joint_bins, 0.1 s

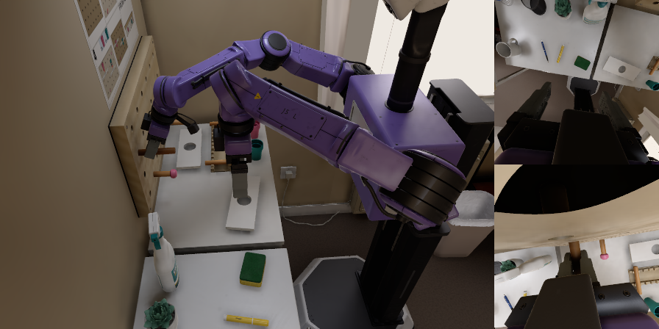R joints 115 9 60 56 -49 -78 65, 702 -77 1052, 42 0 -91, 0 -100 0, 18. L joints 151 37 54 94 -6 -117 83, 457 185 1188, 0 0 -100, 0 -100 0, 94. Torso joints 724. Base. Camera 467 749 1723, -4 -74 -67, -100 7 -2

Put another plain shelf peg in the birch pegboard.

129 129 128 129 128 128 129 84 129 128 128 129 128 128 128 255 128 128 128 128
